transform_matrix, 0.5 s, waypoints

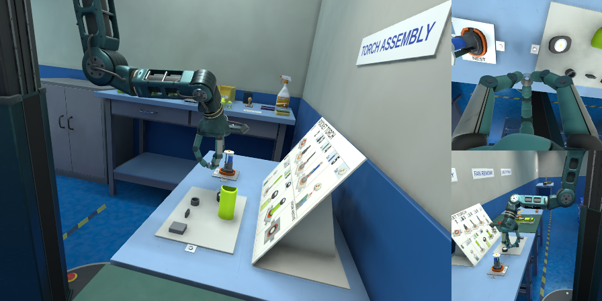R 406 -93 84, 0 0 -100, -78 -62 0, 18, tips 0 -17 152, 15 9 152, -15 9 152. Base. Camera 197 -768 361, 34 89 -31, 94 -32 11
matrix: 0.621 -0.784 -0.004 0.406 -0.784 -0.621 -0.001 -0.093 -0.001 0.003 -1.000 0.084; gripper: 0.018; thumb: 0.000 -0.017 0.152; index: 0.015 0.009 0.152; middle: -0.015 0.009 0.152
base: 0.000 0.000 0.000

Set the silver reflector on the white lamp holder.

matrix: 0.356 -0.935 -0.005 0.481 -0.935 -0.356 0.004 -0.022 -0.006 0.004 -1.000 0.128; gripper: 0.003; thumb: 0.000 -0.008 0.148; index: 0.003 0.002 0.146; middle: -0.003 0.002 0.146
